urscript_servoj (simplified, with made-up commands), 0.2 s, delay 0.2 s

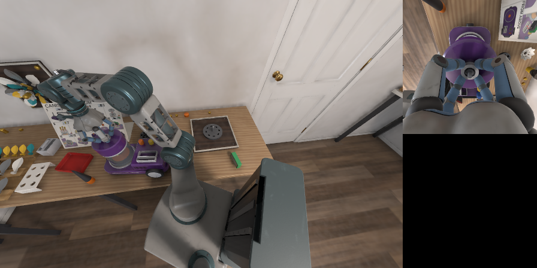R joints 56 -62 16 90 0 74 118, 542 -102 260, 0 0 -100, -39 -92 0, 35, tips 0 -27 157, 27 0 157, 0 27 157, -27 0 157. Torso joints 572. Base. Head -69 52. Camera -33 93 778, 22 -57 -79, -93 -36 0
servoj([0.9830, -1.0738, 0.2797, 1.5708, -0.0016, 1.2907, 2.0620])
rq_move(199)
set_thumb([0.000, -0.027, 0.157])
set_index([0.027, 0.000, 0.157])
set_middle([0.000, 0.027, 0.157])
set_ring([-0.027, 0.000, 0.157])
set_torso([0.572])
set_base([0.000, 0.000, 0.0000])
set_head([-1.2043, 0.9073])

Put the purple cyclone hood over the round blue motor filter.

servoj([0.9786, -1.0436, 0.2521, 1.5325, -0.0063, 1.3578, 2.0410])
rq_move(172)
set_thumb([0.000, -0.036, 0.157])
set_index([0.036, 0.000, 0.157])
set_middle([0.000, 0.035, 0.157])
set_ring([-0.036, 0.000, 0.157])
set_base([0.000, 0.000, 0.0003])
